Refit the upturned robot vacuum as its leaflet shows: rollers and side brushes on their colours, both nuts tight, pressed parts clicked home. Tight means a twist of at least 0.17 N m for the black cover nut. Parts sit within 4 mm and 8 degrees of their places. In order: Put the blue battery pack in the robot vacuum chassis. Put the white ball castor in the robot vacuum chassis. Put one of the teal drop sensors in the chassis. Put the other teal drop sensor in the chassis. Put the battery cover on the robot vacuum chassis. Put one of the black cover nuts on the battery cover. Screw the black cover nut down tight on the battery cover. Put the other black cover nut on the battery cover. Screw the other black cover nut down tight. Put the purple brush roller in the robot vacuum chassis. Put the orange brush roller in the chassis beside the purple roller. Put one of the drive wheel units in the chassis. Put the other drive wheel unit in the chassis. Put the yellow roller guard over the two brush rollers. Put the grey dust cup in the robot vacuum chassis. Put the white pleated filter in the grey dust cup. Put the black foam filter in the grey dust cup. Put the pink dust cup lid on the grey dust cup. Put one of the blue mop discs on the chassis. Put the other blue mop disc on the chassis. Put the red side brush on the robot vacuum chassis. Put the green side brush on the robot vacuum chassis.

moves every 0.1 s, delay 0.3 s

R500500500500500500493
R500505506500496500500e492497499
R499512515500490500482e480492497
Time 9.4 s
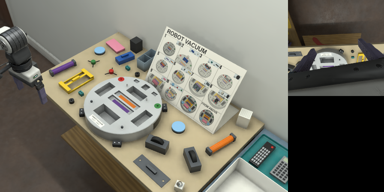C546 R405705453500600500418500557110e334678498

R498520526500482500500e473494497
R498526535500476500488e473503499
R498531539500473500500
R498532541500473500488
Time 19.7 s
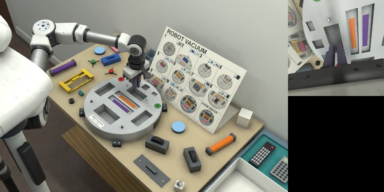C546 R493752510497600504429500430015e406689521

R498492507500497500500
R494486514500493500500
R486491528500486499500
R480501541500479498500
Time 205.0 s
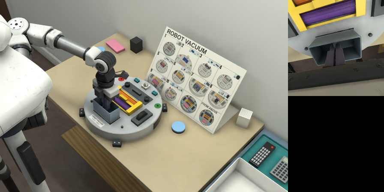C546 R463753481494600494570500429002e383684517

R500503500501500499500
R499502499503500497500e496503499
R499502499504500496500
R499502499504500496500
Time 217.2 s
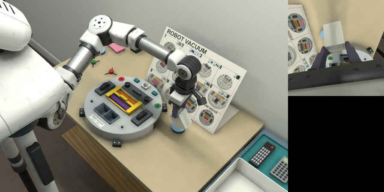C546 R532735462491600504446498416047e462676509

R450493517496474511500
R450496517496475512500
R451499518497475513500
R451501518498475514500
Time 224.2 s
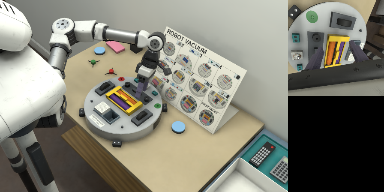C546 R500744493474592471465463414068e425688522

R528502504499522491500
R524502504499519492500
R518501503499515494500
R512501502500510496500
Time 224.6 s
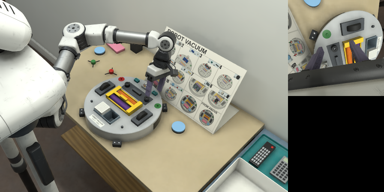C546 R513745495480595476432469434068e435693522

R506501501500505497500
hold
hold
R500500500
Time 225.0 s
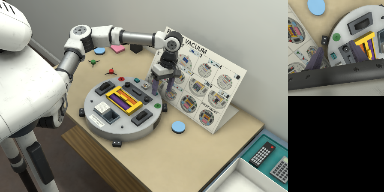C546 R520746496483596479418474449068e441695521

hold
B501504506
B502511517
B503520529
B504527540
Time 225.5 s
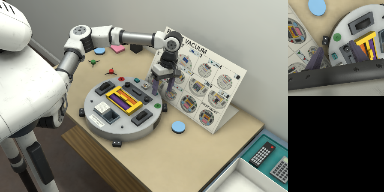C546 R520746497484596479417475449068e441695521

B505532548
B506536554
B506538557
B506539558
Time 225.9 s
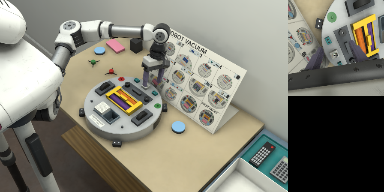C546 R507746513485596478422475443068e426695532

B506538557
B505535552
B504530545
B504524536
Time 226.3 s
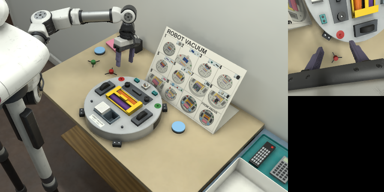C546 R474746546489596475433475431068e392695551

B503517526
B502509514
hold
hold
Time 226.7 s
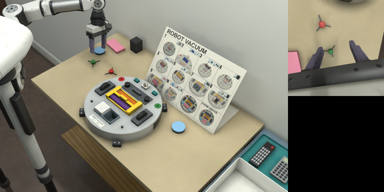C546 R443746569493596474443475422068e361695562

hold
hold
hold
R507500504501506498500
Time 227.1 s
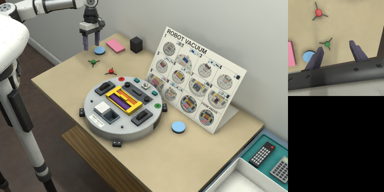C546 R438746572494596474445475421068e355695563

R515501509502514495500
R521502514503520493500
R526502517504524492500
R528502518505527492500
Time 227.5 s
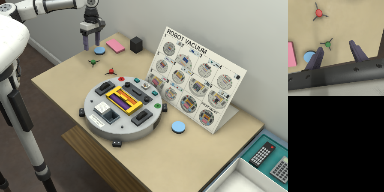C546 R439746573494597475442476422068e356695563

R528502519505527493500
R528502519505527493500
R528502518506527493500
R528501518506528494500
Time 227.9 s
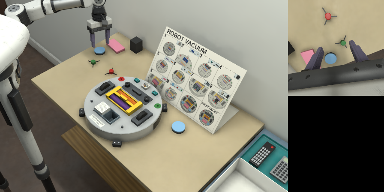C546 R449747580497598482417487446068e365697565

R528501519506528495500
R528502519507527495500
R528502519507527495500
R528501518507528496500
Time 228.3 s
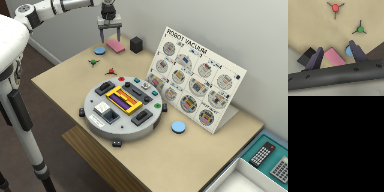C546 R461747588501599490401499484068e376698565

R529502518508528497500
R528502519508527497500
R528502518508527498500
R525503517508525499500
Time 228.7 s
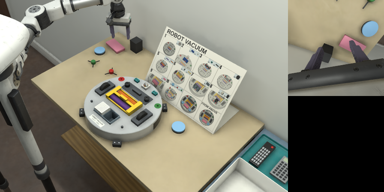C546 R473748596505600498403505525068e388698564

R522506515507521499500
R515511510505514499500
R508514505503508499500
R503510503
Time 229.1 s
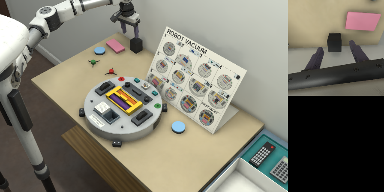C546 R485750604508599506421503561068e400698561

hold
R501500500
R500500500500500500500
R500500500
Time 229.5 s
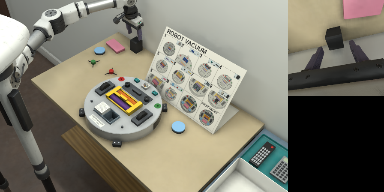C546 R489754607510599509431500572068e404700560

R500501500
R500509498
R500517496500500501500
R500519498
R501515499
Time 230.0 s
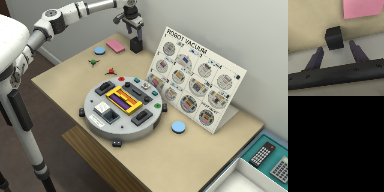C546 R489755607510599509431500572068e404700560

R500508500
hold
hold
R500500500500500500468
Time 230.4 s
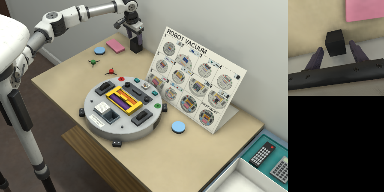C546 R490762606509599509431500572068e404704560

hold
hold
hold
hold
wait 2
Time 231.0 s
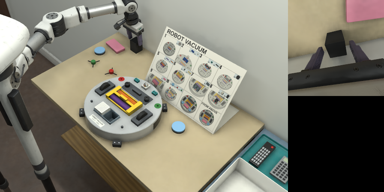C546 R489762606509599509431500572062e404704560

hold
R500498500
R500488499
R499477495500499500500
R496473479500493500500
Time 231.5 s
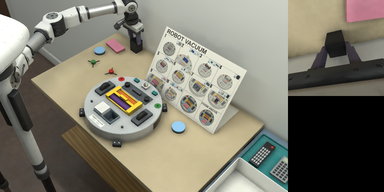C546 R489762606509599509431500572047e404704560

R493476463499487500500
R492481453498484501500
R491485449497482501500
R491487448498482501500
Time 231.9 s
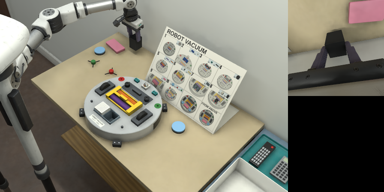C546 R489753600509599510426500567047e401700561

R491487448498482500500e490494502
R491487447498482501500
R491488447498482501500
R491488447498482501500
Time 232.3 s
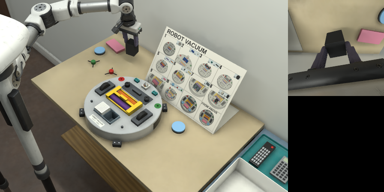C546 R485746579506599511411500546047e393695562

R491487448498482501500
R491487448499482500500
R491487447499482500500
R491488447499482501500
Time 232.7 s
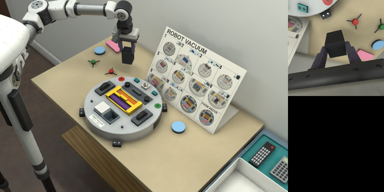C546 R481741557502599510402500521047e391691562

R491488447499481501500
R491491447500481501500e517491493
R491495447500482501500
R491499446500482500500
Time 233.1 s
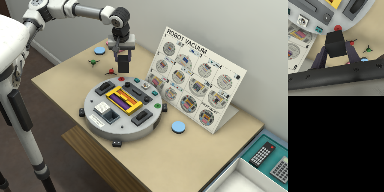C546 R478735534499600510400500494047e394686561

R491501446500481500500
R491502446500481501500
R491502447500482501500
R491502447501482500500
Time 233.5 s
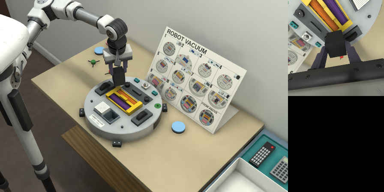C546 R474733511496599510406499466047e402681557

R491504448501482500500
R492509455501484500500
R494514464500487500500
R496517478500492500500
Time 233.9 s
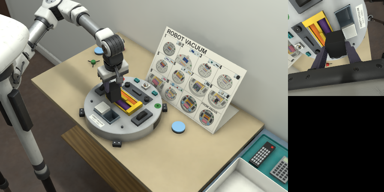C546 R471734488492599510418500442047e414676550

R498516491
R500510498499499500500
R500504500
R500501500500500500500
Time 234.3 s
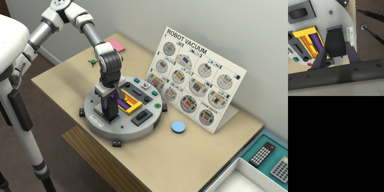C546 R468740475490599510429500430047e423674543

R500500500
hold
R500501501
R501502501500500501500
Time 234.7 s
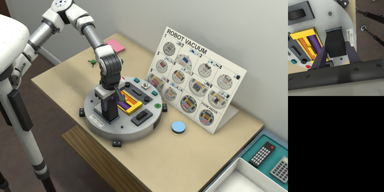C546 R468742475490599509429500430047e424676543

R501503501
R501503501501500501500
R500504501
R500505501
R500506500
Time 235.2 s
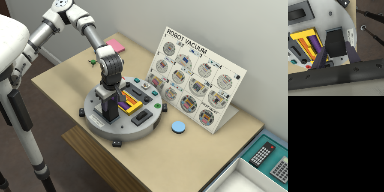C546 R469743475489599509429499430047e424676543

R500506500
R500506500
R500506500
R500506500
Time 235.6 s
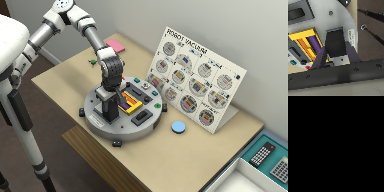C546 R469745475489599510429499430047e425677543

R500505500
R500505500
R500506500
R500506500
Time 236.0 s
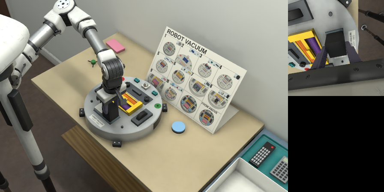C546 R469748475489599510429499430047e425678543

R500505500
R500505500
R500506500
R500506500
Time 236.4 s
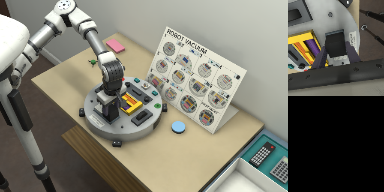C546 R469750475489599510429499430047e426679543

R500506500
R500506500
R500506500
R500505500
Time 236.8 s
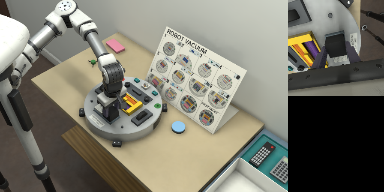C546 R469752475489599510429499430047e426680544

R500505500
R500505500
R500506500
R500506500
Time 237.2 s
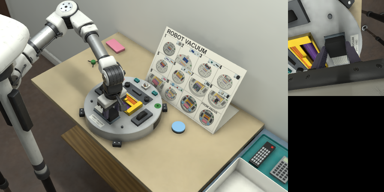C546 R469755475489599510429499430047e427681544

R500506500
hold
hold
hold
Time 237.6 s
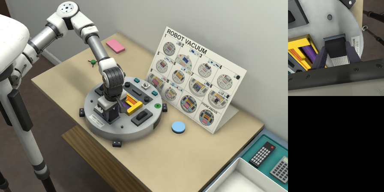C546 R469757475489599510429499430047e427683544

hold
hold
R501500500
hold
hold
R500500500500500500510
R500500500500500500506
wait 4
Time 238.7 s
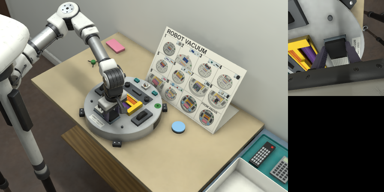C546 R469758475489599510429499430047e427683544

R500499500
R500489500
R500477501500500500504
R499473514499501500500
R499477532499501500508
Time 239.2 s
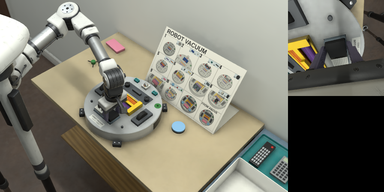C546 R469758475489599510429499430053e427683544

R498486546499501499500
R498496553499501499504
R498501556499502499500
R498501556499502499505
